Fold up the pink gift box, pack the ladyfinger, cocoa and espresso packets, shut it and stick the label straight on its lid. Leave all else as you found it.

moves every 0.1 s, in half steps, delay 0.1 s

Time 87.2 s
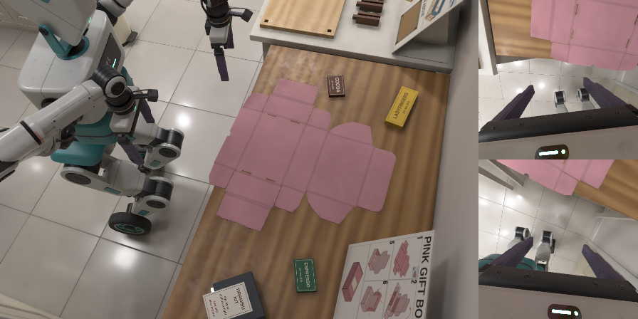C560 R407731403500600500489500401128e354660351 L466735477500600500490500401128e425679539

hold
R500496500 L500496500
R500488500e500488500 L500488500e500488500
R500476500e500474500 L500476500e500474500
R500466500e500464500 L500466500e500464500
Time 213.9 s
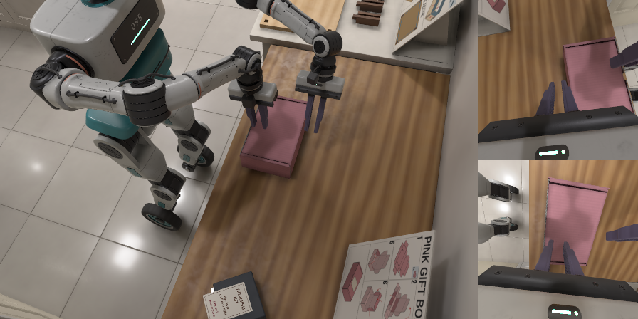C560 R490747419515598489592482465026e434647375 L529748420487591460405500532018e490686506

R499486417476506460500 L504478550
R499486417476506460500e474480472 L501490532
R499484417476506460500e480514459 L499498510
R499484417474506459500e484538450
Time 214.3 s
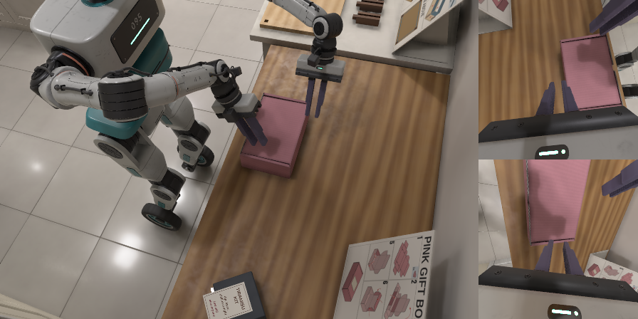C560 R490743401544585471580448468026e427642368 L530744429487590460405500532018e491686513

R499482417475506457500e484554450 L500502500
R497480416475506457500e477568443
R492480413475506457500e469582438
R487482411475506457500e460590439
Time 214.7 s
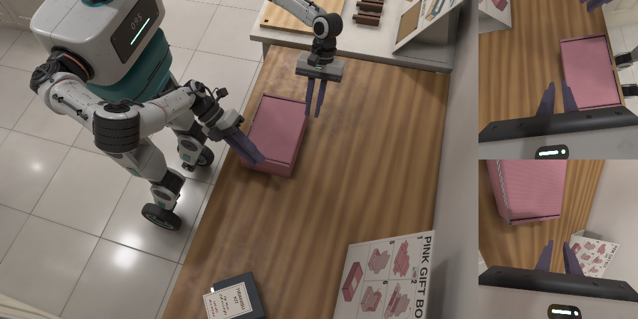C560 R489739383566560455557421478026e421657355 L530745429486590460405500532018e491686513

R481486413478506461500e448586442
R480492417484500473500e419572434
R478498418493494485500e389552430 Le501498498
R472502416498490489500e365538436
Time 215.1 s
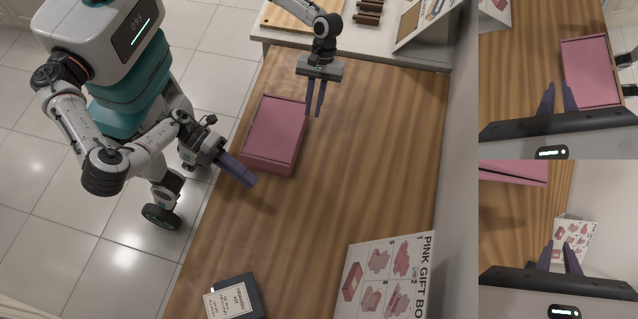C560 R485737364577536447536407488026e404672340 L530744429486590460405500532018e491686513

R466506416497488490500e349536448
R452506418497490490500e341530464
R440506418497490490500e340522485
R442506418497488490500e354508500
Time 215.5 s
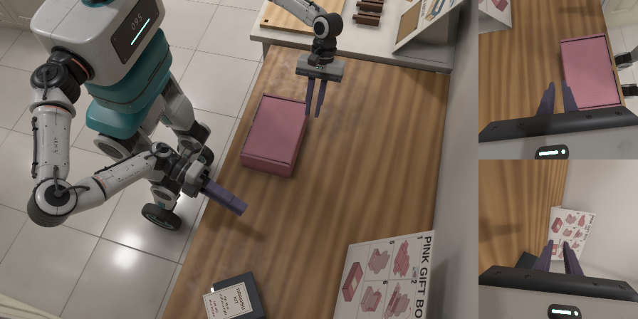C560 R476738345583530453530405492026e369679332 L530744429486590460405500532018e491686513

R449506415497488490500e380496511 L500500500
R452506413499490491500
R451508415499490491500
R451506415500490489500
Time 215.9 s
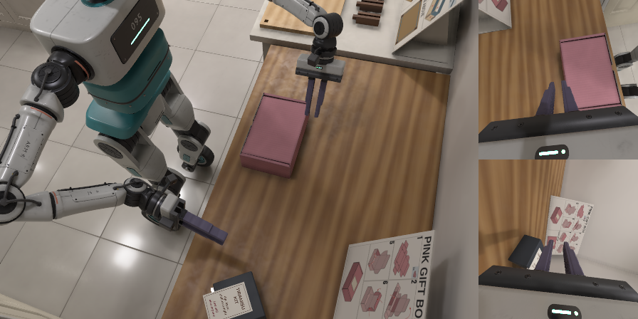C560 R464739326588523459523403495026e347676335 L530744429486590460405500532018e491686513

R451506415499490491500
R451506415499490491500
R451508415499490491500
R453508416499490491500
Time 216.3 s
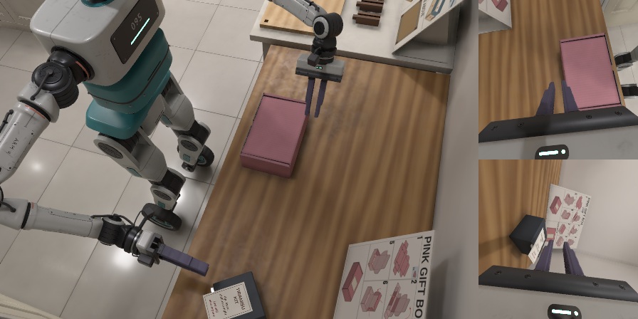C560 R453741307593516466517401498026e340675338 L530744429486590460405500532018e491686513

R454510418499490491500
R464518439499492496500
R473526461500496500500
R488518481500498500500
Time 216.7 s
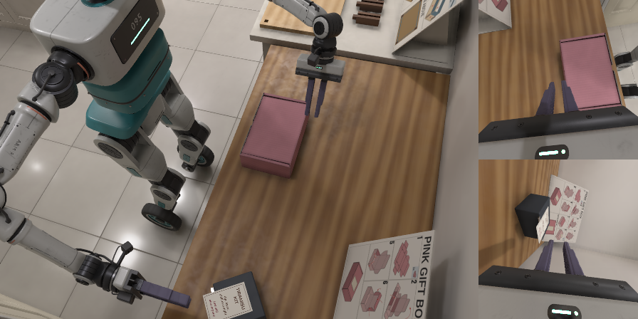C560 R443745291595512473513401500026e344677337 L530744429487591460405500532018e491686513

hold
hold
hold
R511524504498484506500 L500500500500500500482
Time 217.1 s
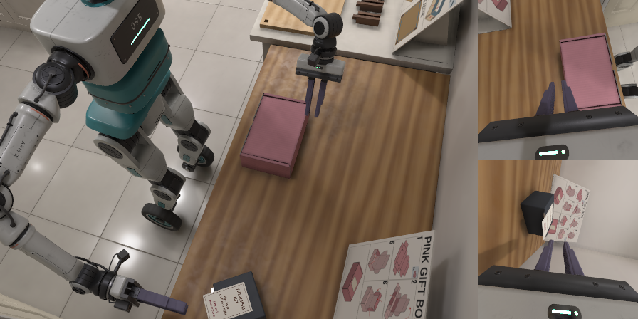C560 R442746290596512474512401500026e344677336 L530744429486591460405500532018e491686513

R523548508499466510500
R526554509499460510500
R526546509499466510500
R529530508500482506500
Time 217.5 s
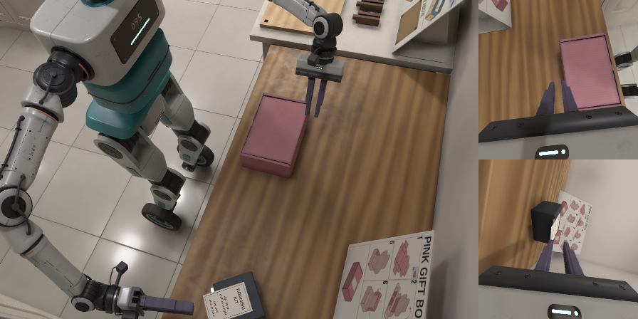C560 R447756292598518497518402505026e359685334 L530744428487591460405500532000e491686513

R533516503499494502500
R534508499
R532506499
R520504498
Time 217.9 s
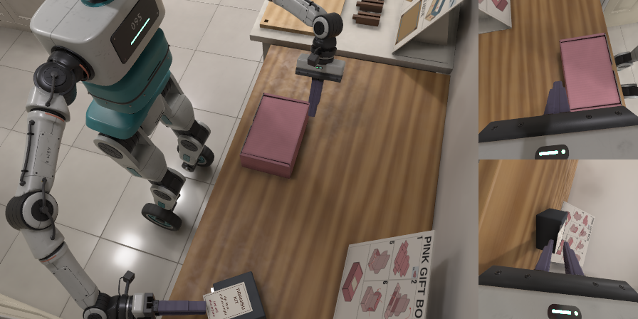C560 R454759292598520503520402506026e366689334 L530744429487591460405500532000e491686513

hold
R500500500
hold
R500500500500502500474
hold
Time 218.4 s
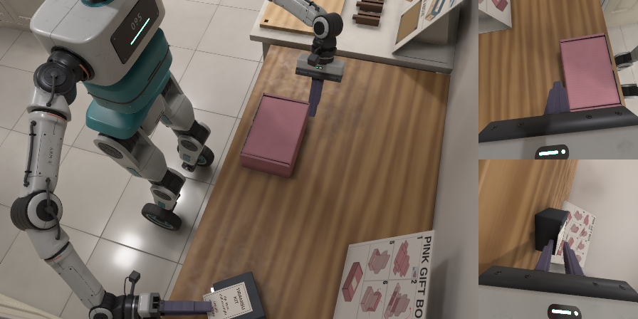C560 R456760292598520502520402506026e366689334 L530744429486591460405500532000e491686513

hold
hold
hold
hold
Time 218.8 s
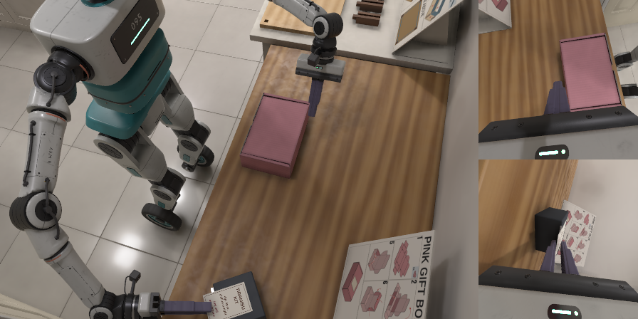C560 R456759292598519502519402506000e366689334 L530744429486591460405500532000e491686513

hold
hold
R500494500
R500480500
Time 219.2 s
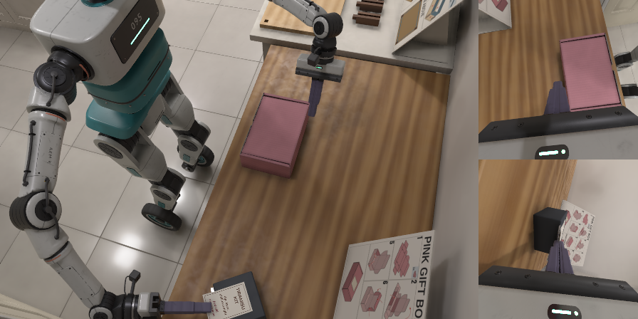C560 R456759292598519502519402506000e365688334 L530744429486591460405500532000e491686513

R502468501
R504462501
R504454501500506500500
R507452505500514500500
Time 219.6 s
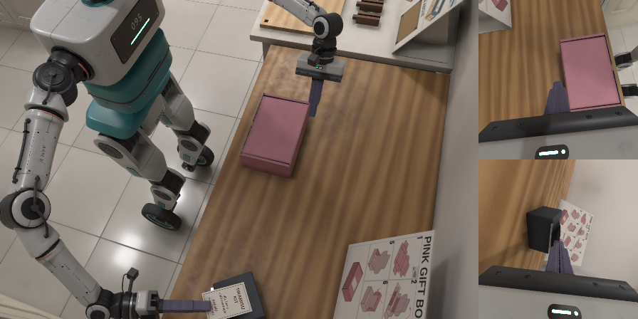C560 R457751292598520501520402506000e359682333 L530744429486591460405500532000e491686513

R512458521500516500500
R519466543500516500500
R528478565501518498500
R534486584501518498500
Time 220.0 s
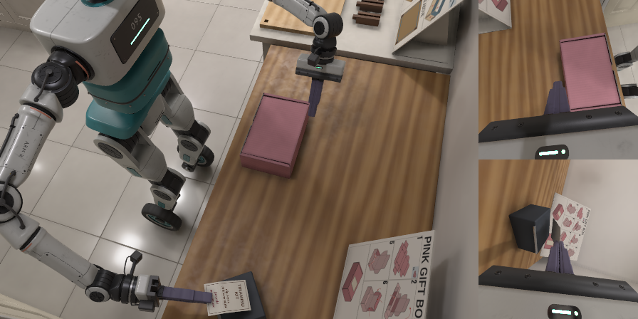C560 R460743299597520488520402504000e348677335 L530744429486591460405500532000e491686513

R536492593500516500500
R537492593500516500500
R536492591498516499500
R534494590498518499500
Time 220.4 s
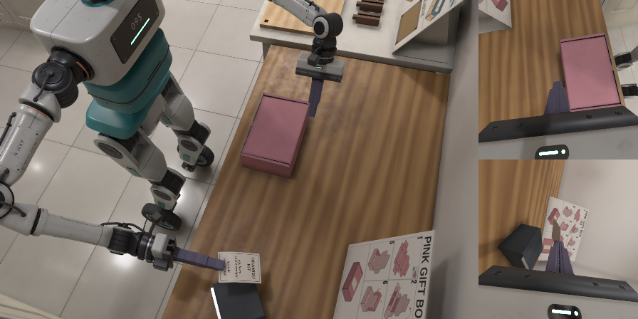C560 R468740320595519475520402500000e349678335 L530744429486591460405500532000e491686513

R535494588500518500500
R535494588500518500500
R535492588500518500500e595528495
R534494590500518500500
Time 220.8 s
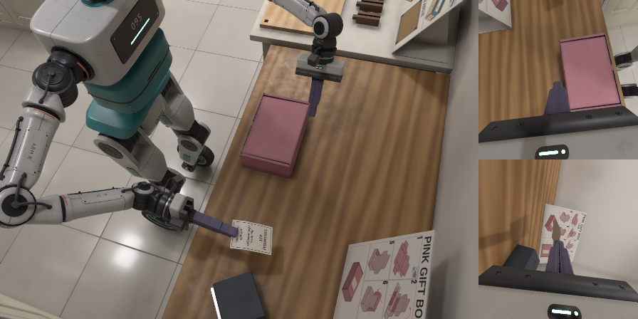C560 R476739340591519462520402498000e365683333 L530744429487591460405500532000e491686513

R536492591500516500500
R532494590500518500500
R532490590498518499500
R529492593500516500500e617548553
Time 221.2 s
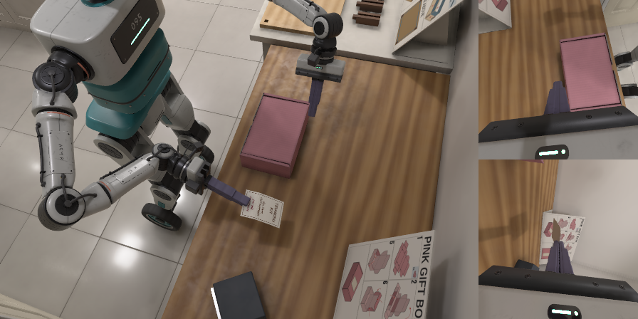C560 R483737360585519450519402495000e391694339 L530744429487591460405500532000e491686513

R527494594501512503500
R527494594501508504500
R525500598502504507500
R522502601504500508500e574526572
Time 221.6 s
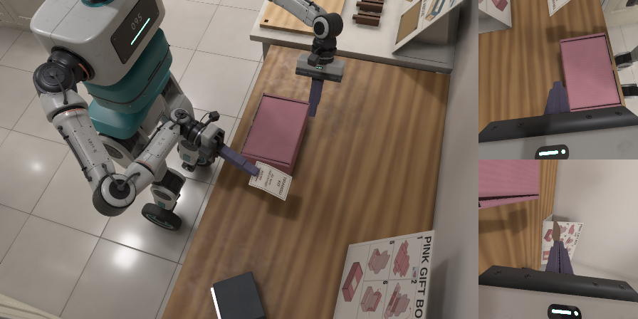C560 R489736381580522444522403493000e412704353 L530744429487591460405500532000e491686513

R520500600504500508500e569518575
R520500600503500510500
R520502600503500510500
R520502600503500510500
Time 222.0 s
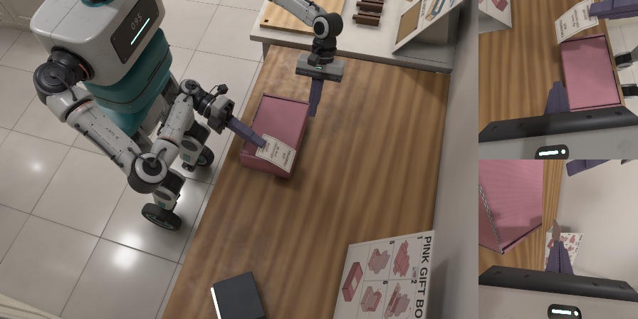C560 R494736404578529444529405491000e426708372 L530744429487591460405500532000e491686513

R520502602504498508500e530532591
R517504597504498508500e508548592
R512512570502500505500e499538570
R507520541501498503500
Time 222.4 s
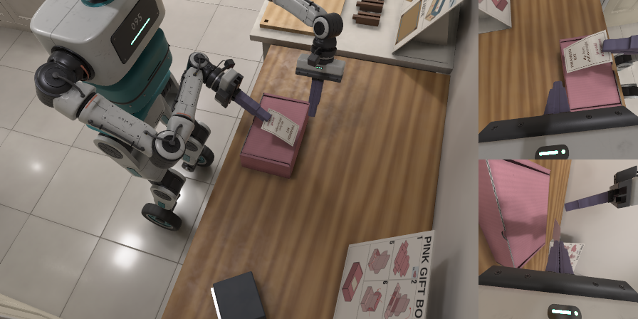C560 R498737425576535445535407488000e429716391 L530744429486591460405500532000e491686513

R505516517
hold
hold
hold
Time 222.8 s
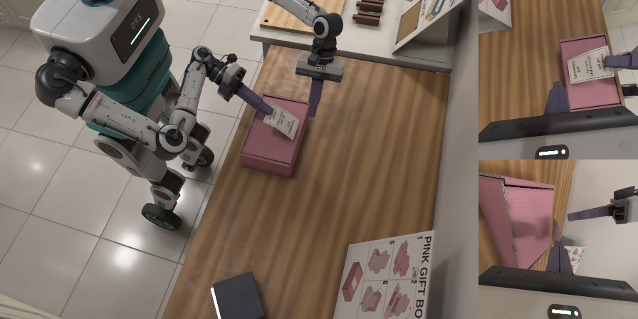C560 R499740429576536445535407488000e429717393 L530744429486591460405500532000e491686513

R496506505
R493512508
R490514509
R489514507 L498502499503500499500
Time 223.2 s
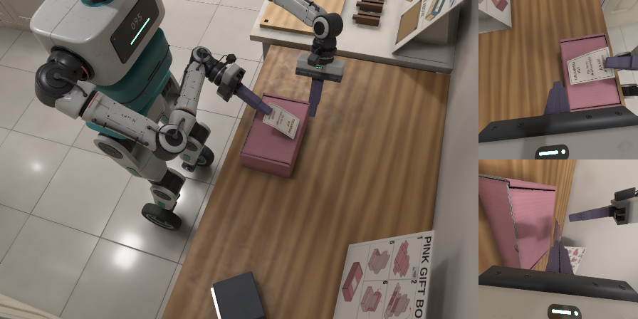C560 R498742430576536446535407488000e429718394 L530744429486591460405500532000e491686513

R490516505 L486506493511500491500
R490522505 L473508486522500486500
R488528504501502503500 L467508484527498484500
R486532504502502505500 L467508486529498483500e497472465
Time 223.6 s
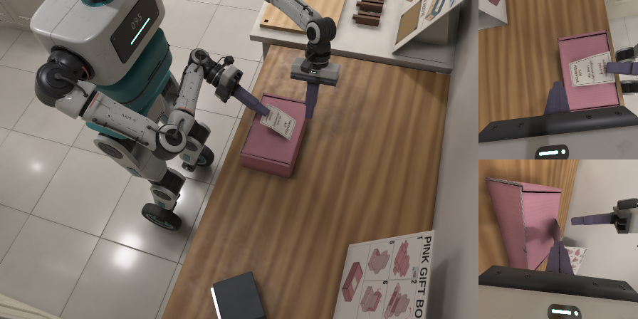C560 R495746431576536445535407488000e427721395 L526746427493595470405503532000e491683510

R488530504502500505500 L467510486529498483500
R490528503501498504500 L469510487527498484500
R494522500501500504500 L472516488522498486500
R496518501502500505500 L479524493517498489500
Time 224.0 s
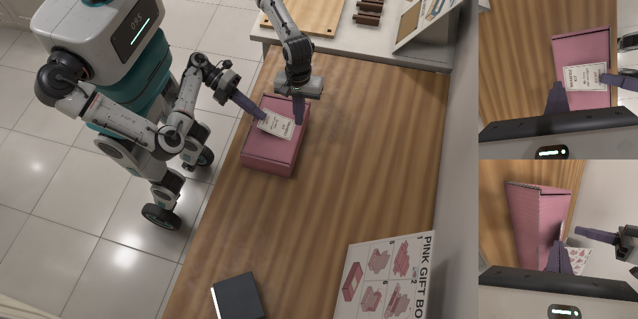C560 R493752432574539446539409487000e425723396 L519748424506599491406509532000e489679500

L486536497510500495500
L492544499
R500500500 L496540501
L498528499
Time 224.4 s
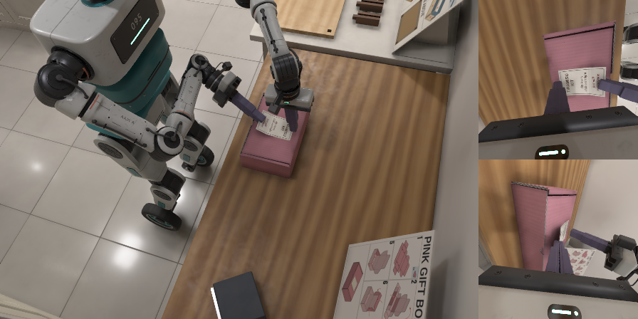C560 R493754432574541446540410486000e425724396 L516756423510599497406510532000e488683497

L500514500
L500508500
hold
hold
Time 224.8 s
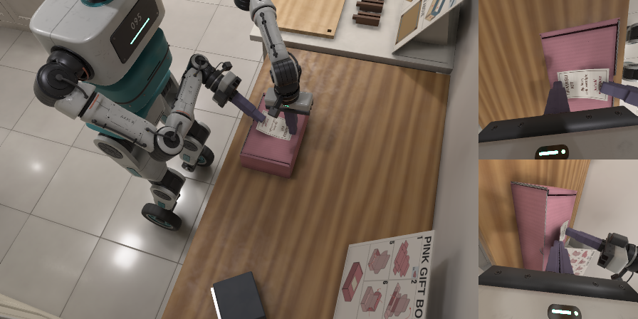C560 R493754432574541446540409486000e425723395 L516758423510599497406510532000e487684497

R500498500500500500512
hold
R500496500
R497494503
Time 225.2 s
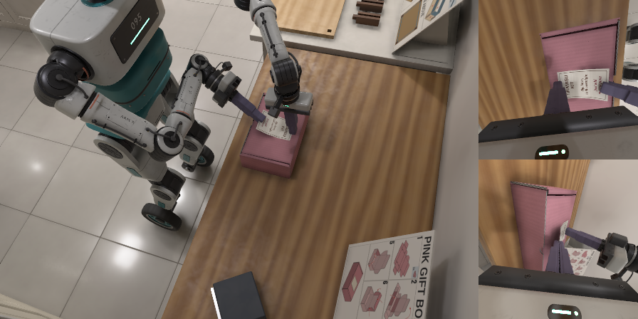C560 R493754432574541446540409486012e425723395 L516758423510599497406510532000e487684497

R484486516e488516515
R471480522500498500500e454552524
R478490503505488504500e437556493
R492502480508480507500e445532451
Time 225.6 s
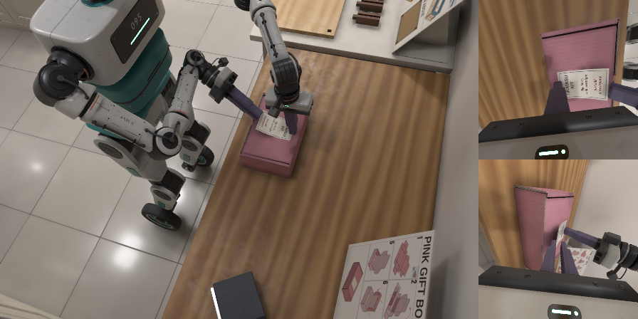C560 R488751435574542448541410486012e417731397 L516758423510599497406510532000e487684497

R498506474509474505500e459508429
R498508476511472506500
R498508476512474508500
R498506476510474508500
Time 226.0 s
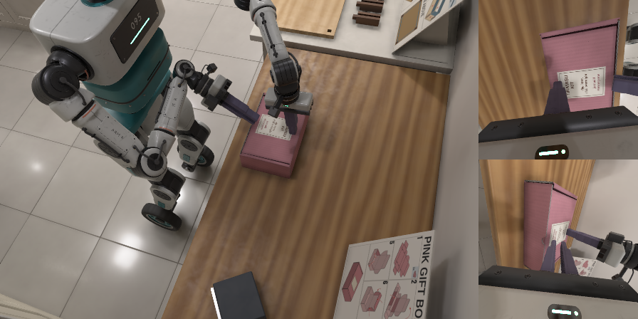C560 R487752430580550467549413488012e409731380 L516758423510599497406510532000e487684497

R497506478511472506500
R496510480511474506500
R498518487507486505500
R499526496 L497508501
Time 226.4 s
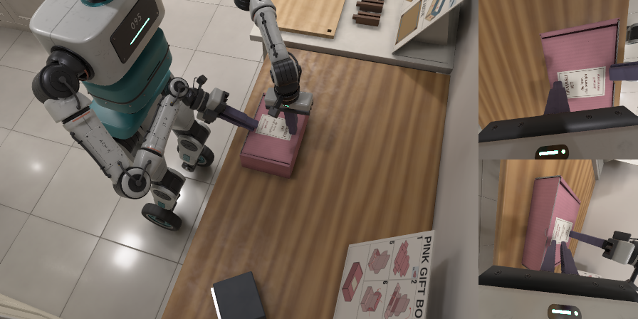C560 R486754425582555487555417491012e401727366 L516758423510599497406510532000e487684497

R500520500 L483508507
L464508511
L454510516
L452510517
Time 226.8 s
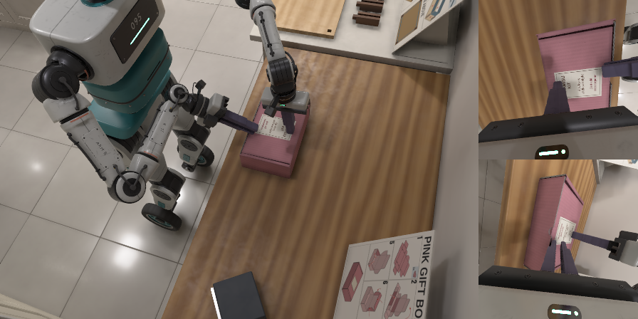C560 R486756425582555487555417491011e400727366 L512758424511599496406512531000e489684501

L452510517
L450510516e505498523
L452510517
L450508516
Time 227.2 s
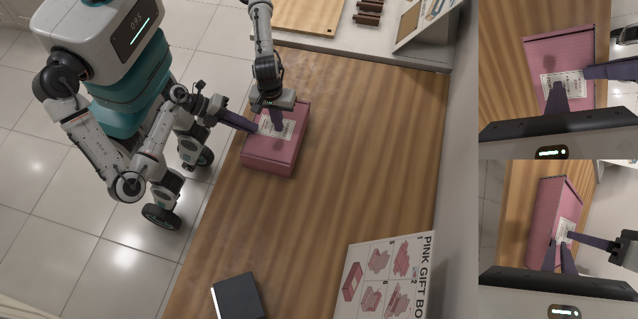C560 R486756425582555487555417492011e400727366 L503758427511599496406512531000e490684505

L452508517
L456508517
L471508511
L485508506
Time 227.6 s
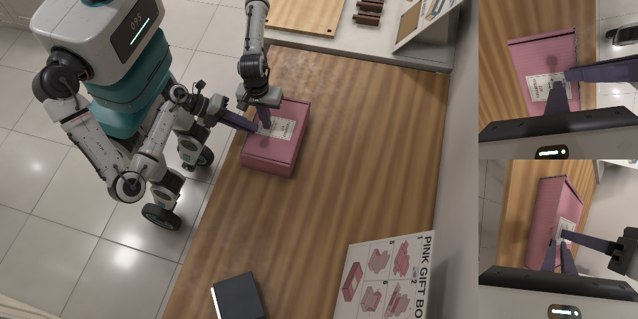C560 R486756425582555487555417492011e400727366 L494759430512599496406512531000e490685508

hold
hold
R500480494501500503539 L497476503501500503540
R499454485501500504500 L501450509501500503540
R495450460505502510500 L515444524500498500540
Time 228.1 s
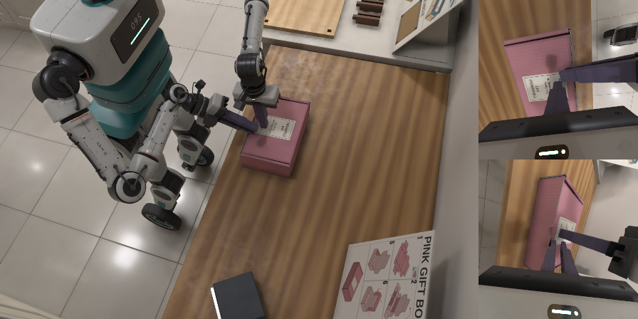C560 R486753424582556488556417491012e401725364 L494755431511599497406511531000e491682508

R489464435508504520500 L518456545498496499540
R485472421511504523500 L527468562498492499540
R484474418511504523500e472442435 L531476576499490497522e505482578
R483474416510504525500e470440441 L531476583499490497500e500480585
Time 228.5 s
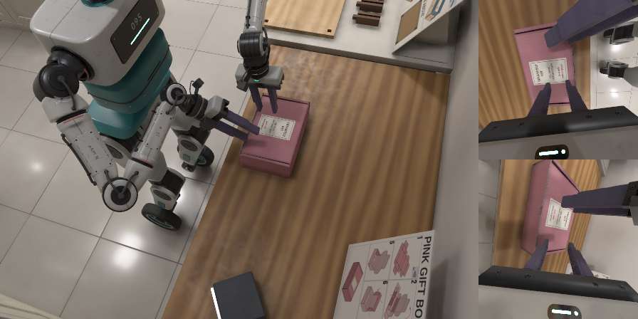C560 R484745409573568490567427484050e397715352 L499746442512599496405512527050e492678523

R483472416510504525500e465444448 L531476583499490497500
R482474418511504523500 L531478583499490497500
R482476424509502522500 L531478583499490497500
R489484454506502515500 L531476583499492497500
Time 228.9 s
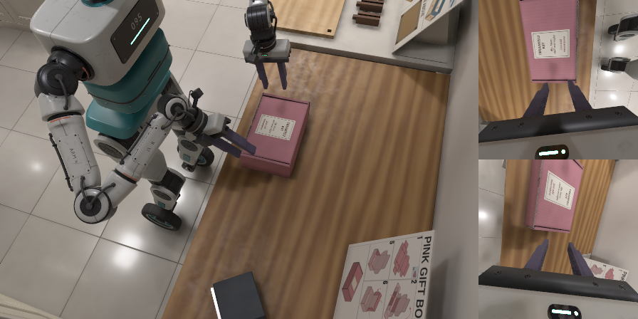C560 R480738391559581494578441477050e389703342 L505741461515599495403515519050e490675541

L531480576499492497500
R500502500 L518488546
L506496515500498500500
hold
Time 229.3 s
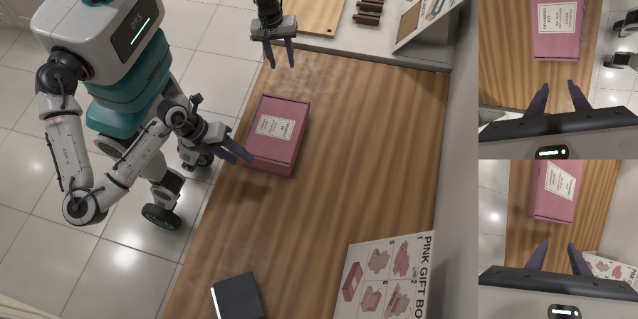C560 R479737387555583495580445476050e388702341 L510737474516598494403517515050e486674552

hold
hold
hold
hold
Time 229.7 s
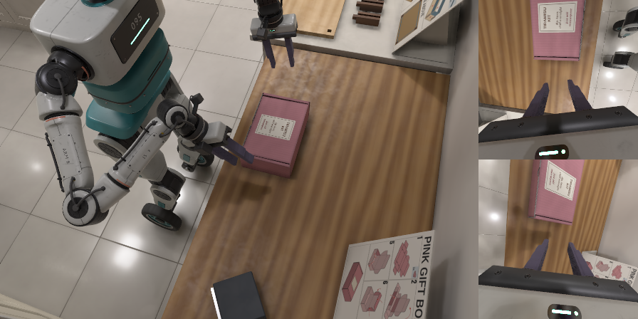C560 R479737387555583495580445476050e388702341 L510737474516598494403517514050e486674551

hold
hold
hold
hold
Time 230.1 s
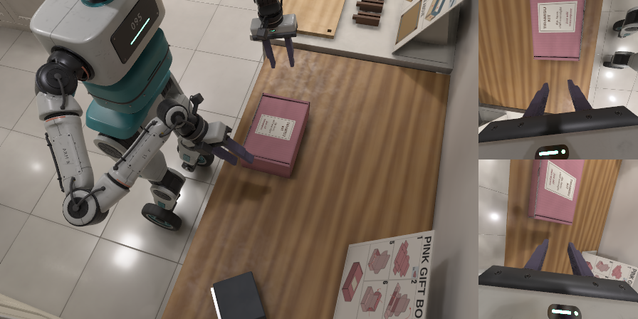C560 R479737387555583495580445476050e388702341 L510737474516598494403517514050e486674551

hold
hold
hold
hold
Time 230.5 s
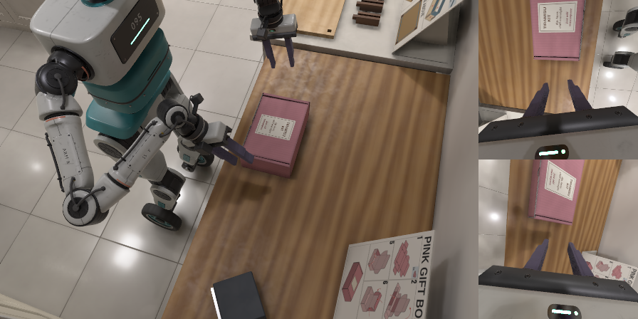C560 R479737387555583495580445476050e388702341 L510737474516598494403517514050e486674551

done
